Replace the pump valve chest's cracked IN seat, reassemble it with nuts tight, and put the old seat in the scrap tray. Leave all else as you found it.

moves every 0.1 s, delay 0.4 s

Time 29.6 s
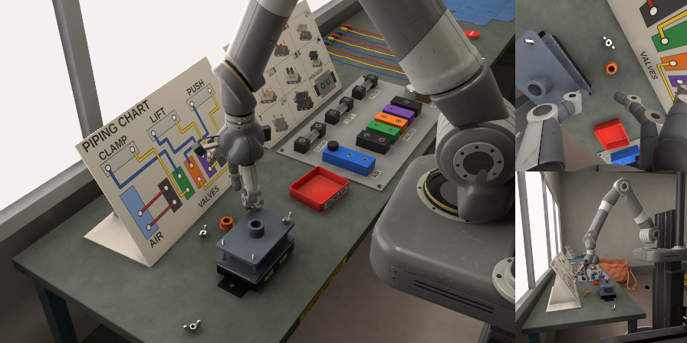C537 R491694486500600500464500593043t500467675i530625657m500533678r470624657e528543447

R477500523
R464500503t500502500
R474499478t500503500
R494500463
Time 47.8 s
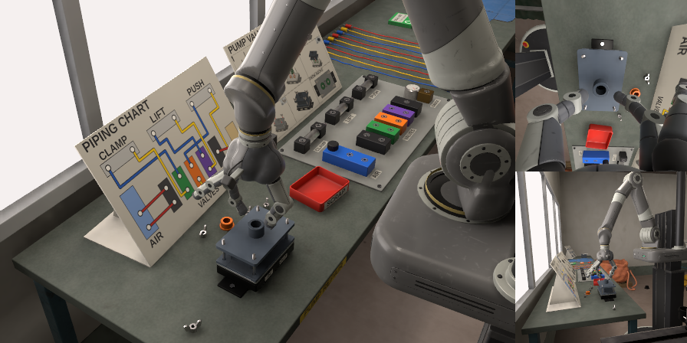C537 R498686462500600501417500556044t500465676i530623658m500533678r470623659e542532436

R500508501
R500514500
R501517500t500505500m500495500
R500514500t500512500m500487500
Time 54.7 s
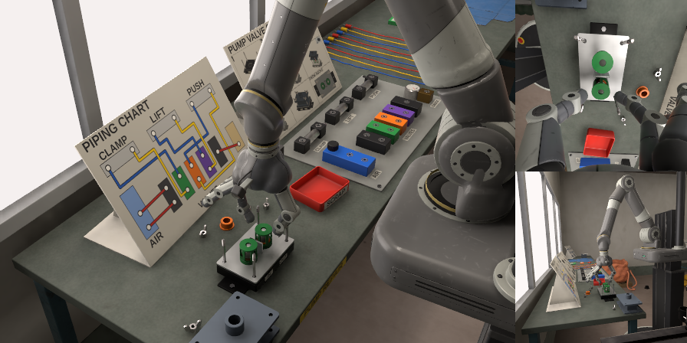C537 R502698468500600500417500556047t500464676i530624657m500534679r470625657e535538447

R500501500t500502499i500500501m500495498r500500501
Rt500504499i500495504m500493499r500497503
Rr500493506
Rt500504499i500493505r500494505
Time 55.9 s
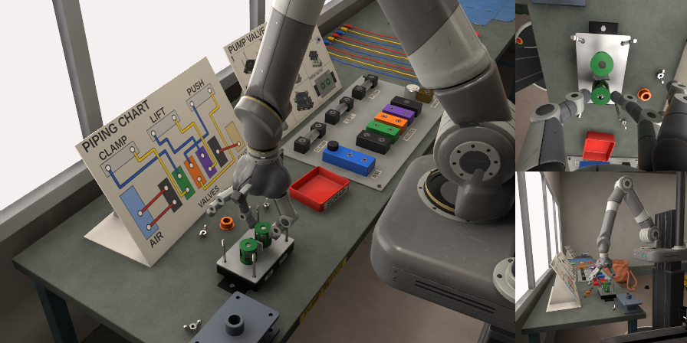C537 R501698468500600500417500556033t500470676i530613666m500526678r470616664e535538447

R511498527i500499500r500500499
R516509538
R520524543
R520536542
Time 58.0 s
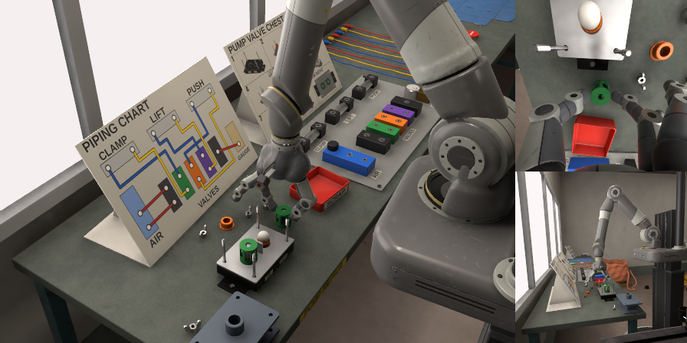C537 R513710494500600500417500556036t500468676i530610668m500528679r470611668e535547469

R480466462i500506495r500506495
R476479454i500504496r500504497
R475492451
R475505452
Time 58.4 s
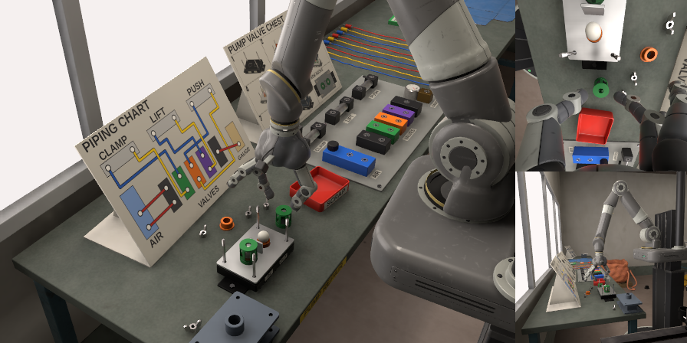C537 R511695489499600500417499556046t500464676i530619662m500534679r470619662e543536455

R477513456
R483517468i500501500
R490517480
R495511490
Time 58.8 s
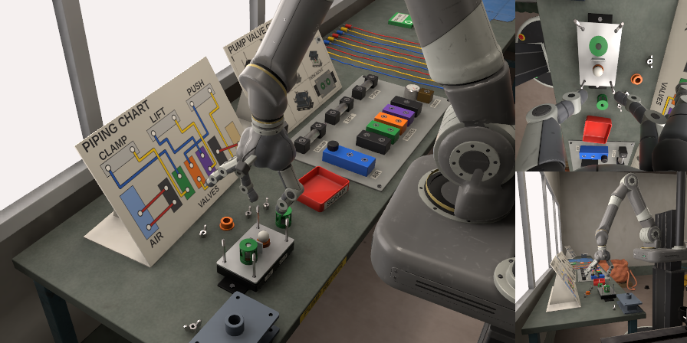C537 R501688469500600501417500556046t500464676i530624657m500534679r470625657e542533442

Rr500500499
hold
Rr500501499
Rr500503497
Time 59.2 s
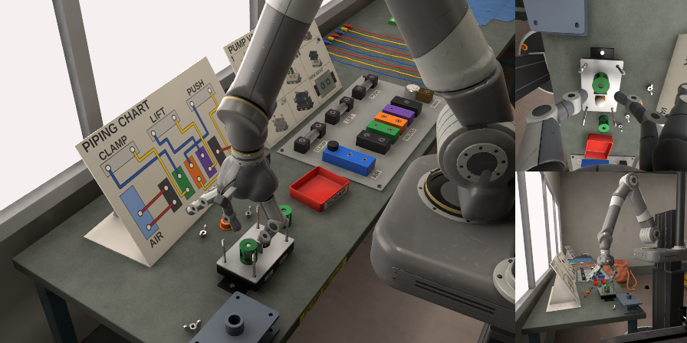C537 R494695457501600500417500556046t500464676i530625656m500534679r470624657e534537439

Rr500503497
Rr500505496
hold
Rr500505496
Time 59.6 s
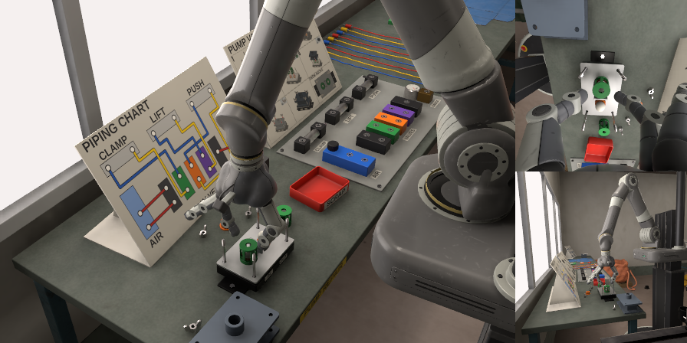C537 R494695456500600500417500556046t500464676i530625657m500534679r470621661e534537439

R500502500
R500506500r500501499
R500510500
R500512500t500504500m500495500
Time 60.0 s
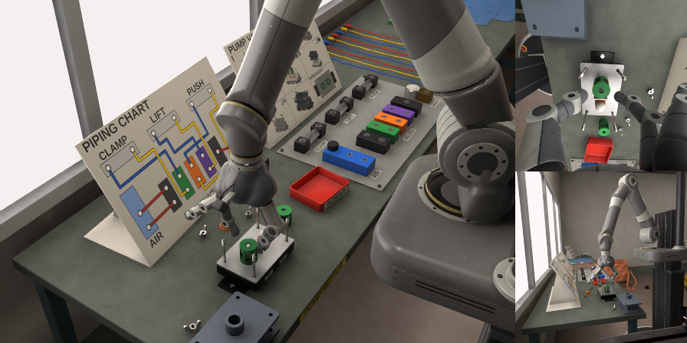C537 R494695457500600500417500556046t500464676i530625657m500534679r470624658e534537439

R499510501t500512500m500488500
R500507500t500503499i500499501m500495498r500498501
Rt500502500i500500499m500497500r500500499
Rt500502500i500499500m500496499r500500499
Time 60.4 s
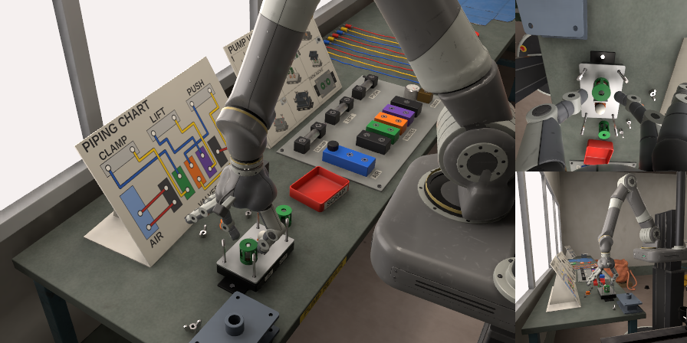C537 R494699457500600500417500556045t500464676i530625657m500533679r470625657e531539441

Rt500504499i500498502m500493499r500497503
Ri500498502r500497503
Ri500498501r500496504
Ri500498502r500493506
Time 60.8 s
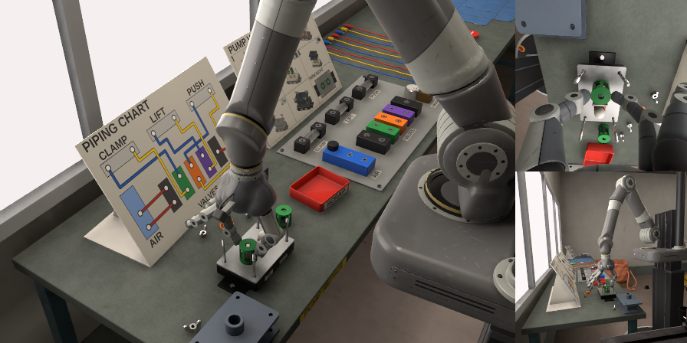C537 R494701457500600500417500556035t500469676i530622660m500527678r470623657e529540441

R500499500r500493506
R500493500i500495503r500492506
R500486500i500497502r500496503
R500474500i500497502
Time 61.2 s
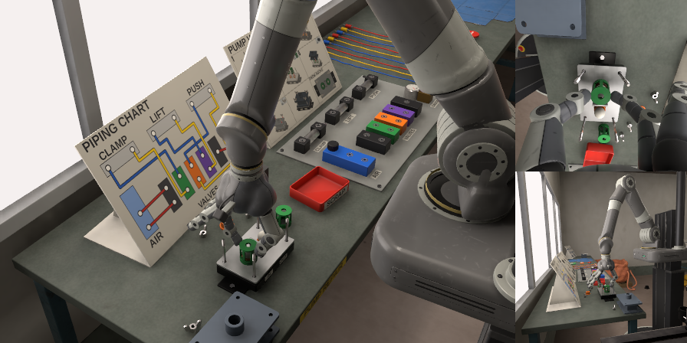C537 R494701457500600500417500556033t500470676i530618663m500526678r470619661e529540441

R500467500500499500500i500496502r500498501
R496473496500495500500
R490485489500489499500
R479498479500477499500
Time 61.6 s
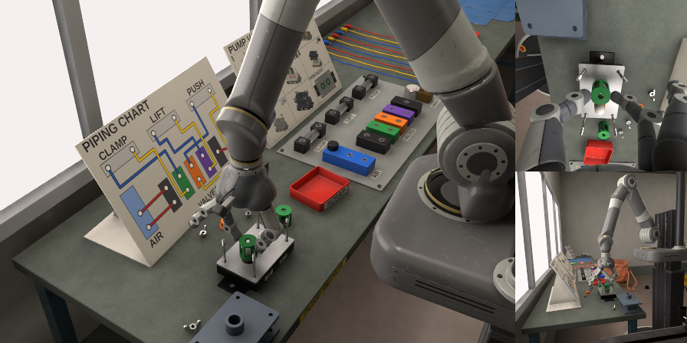C537 R494694457500600500417500556033t500470676i530615665m500526678r470613667e535536439

R471509469500467499500
R467523464500463500500
R468535466500463500500
R476540474500472500500
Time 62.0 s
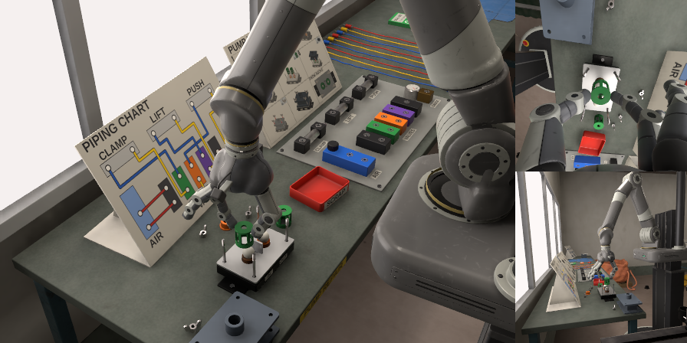C537 R489687452500600500408500539033t500470676i530610667m500526678r470611668e539534436

R485539484499483501500
R494529493499492501500
R499518499
R501508500
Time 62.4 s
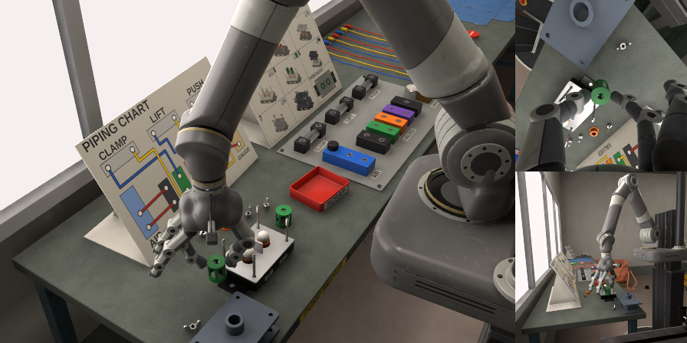C537 R476700438501600501401501488033t500470676i530610667m500526678r470611668e522544435

hold
hold
R500500501500500501500
hold
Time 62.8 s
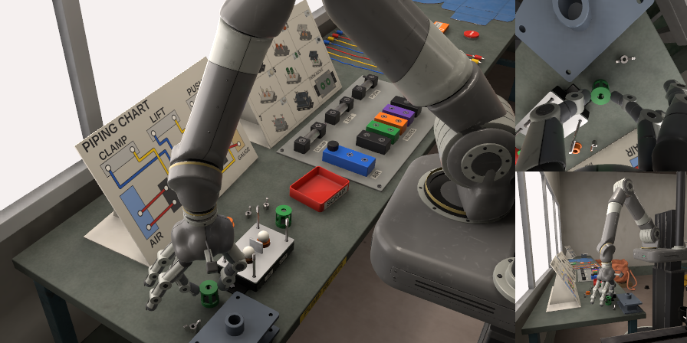C537 R474709436501600500402501481033t500470676i530610667m500526678r470611668e515551435

hold
Rt500502500m500496499
R500501500t500501500m500499500
Rt500499500m500501500
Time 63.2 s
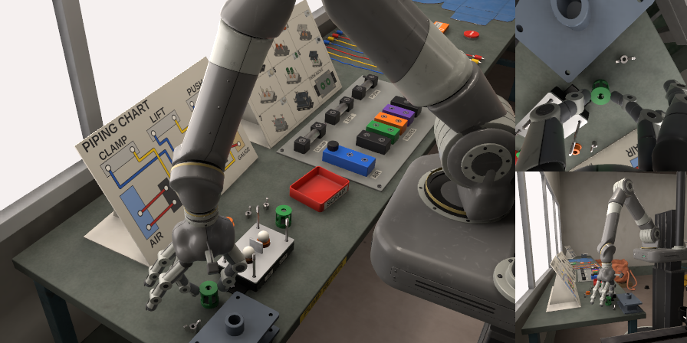C537 R474709436500600500402500481033t500470676i530610667m500526678r470611668e516550435

R500499500t500498500m500502500
R501489500t500496500m500503500
R502478502500502500500t500501500m500499500
R507464508500509500500i500504497m500500499r500504497
R515456516500518500500i500509494m500499500r500509494
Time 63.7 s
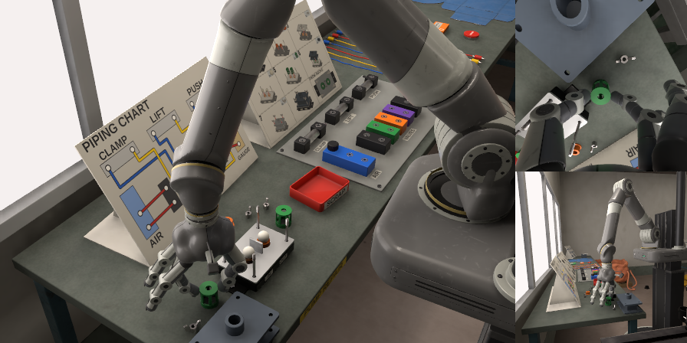C537 R474709436500600500402500481035t500469676i530610667m500527678r470611668e516550435

R527460529500531499500i500509494r500511492
R536473539500541499500i500508495r500509493
R535494538500540499500i500506495
R529513531500533499500i500504496r500503497
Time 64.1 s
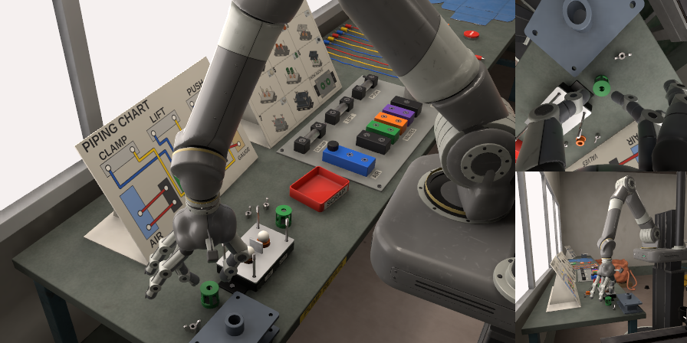C537 R476698438499600500400499491036t500469676i530612666m500528678r470613666e528540435

R517522519500520499500i500502498
R507522508500509500500i500503497
R503514502i500503497r500504496
Ri500505496
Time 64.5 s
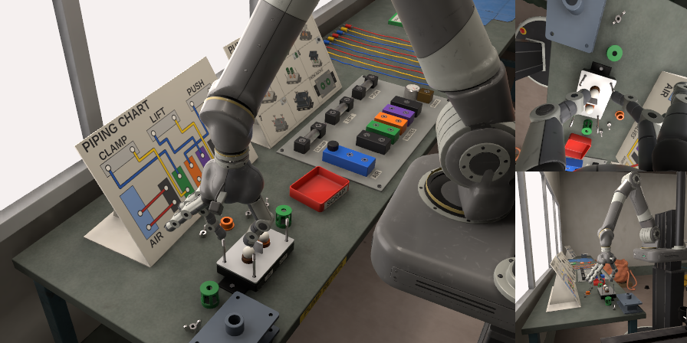C537 R491690453500600500411500545035t500469676i530622659m500528678r470622659e537535438

Ri500503497
hold
Ri500505496
Ri500503497
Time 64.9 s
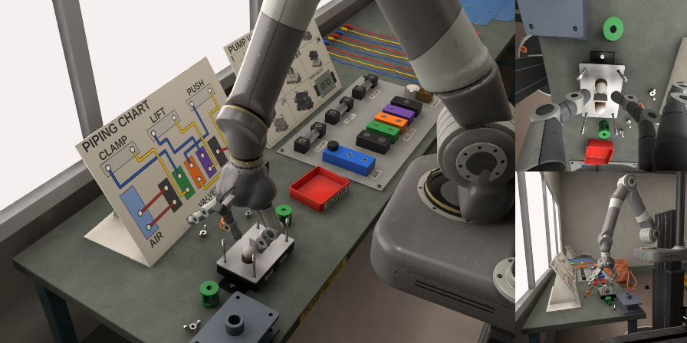C537 R494697457500600500418500557035t500469676i530619662m500528678r470621660e532538441

hold
Ri500505496
R500501500i500503497
R500504500
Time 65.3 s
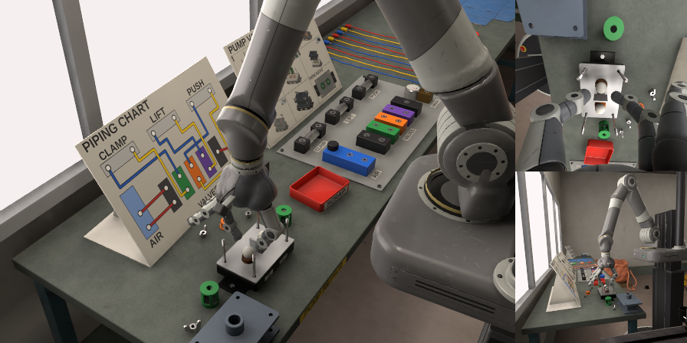C537 R494697457500600500417500556035t500469676i530620661m500528678r470622660e532538440

R499508500i500505496
R499514500i500505496
R500517500t500504500i500506495m500495500r500503497
R501514500t500511500
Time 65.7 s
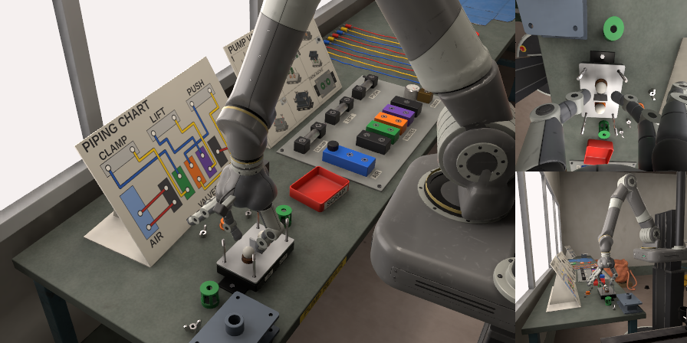C537 R494697457500600500417500556035t500469676i530620661m500528678r470622660e531539441

R501509500i500502498m500494500
R501504500t500505500m500494500
Rm500494500
Rt500503499i500501499m500496498r500503497
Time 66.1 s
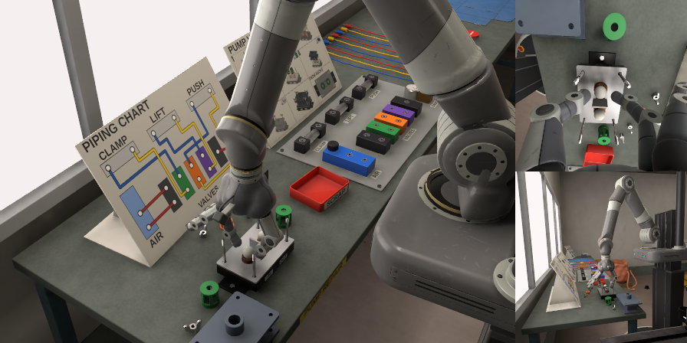C537 R494703457500600500417500556034t500470676i530623659m500527678r470621660e527542442

Ri500498501m500496498r500501499
Ri500497503r500499501
Ri500497503r500499501
R500499500i500499501r500499501
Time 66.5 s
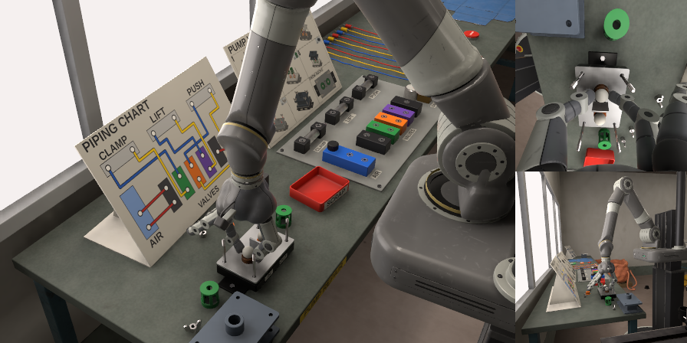C537 R494705457500600500417500556022t500477676i530623659m500522679r470621661e525543443

R500491500
R499481500
R498468497500497500500
R494459492500492499500
